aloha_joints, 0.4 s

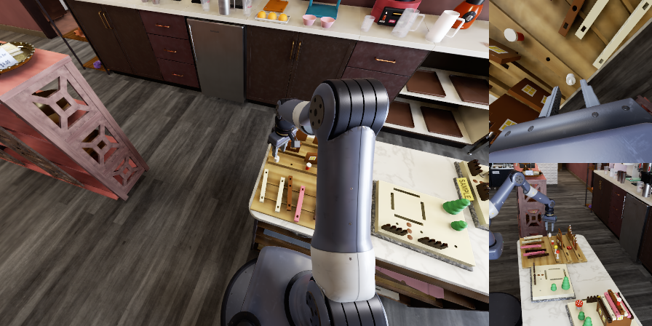R joints -26 53 71 0 56 145, 539 233 99, 0 -1 -100, -87 49 0, 40. Torso joints 537. Base. Camera 8 181 751, 53 21 -82, 37 -93 0
[-0.452, 0.920, 1.248, -0.004, 0.978, 2.539, 0.36, 0.537, 0.000, 0.000, 0.000]

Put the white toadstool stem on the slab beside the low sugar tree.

[-0.455, 0.938, 1.245, 0.000, 0.959, 2.541, 0.36, 0.537, 0.000, 0.000, 0.000]
